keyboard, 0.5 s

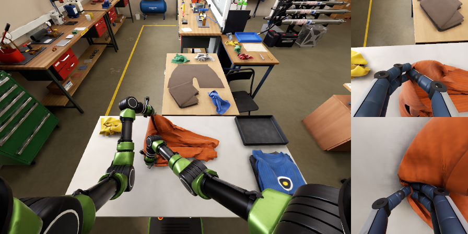R -157 938 325, -1 100 5, 44 -4 89, 0, tips 0 -4 145, 12 9 145, -12 6 147. L -171 701 579, 0 87 50, 99 7 -12, 0, tips 0 4 145, 12 -5 147, -12 -4 146. Base. Head 0 52. Camera 956, 0 79 62, 100 0 0

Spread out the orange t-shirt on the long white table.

R> r46 L> r46
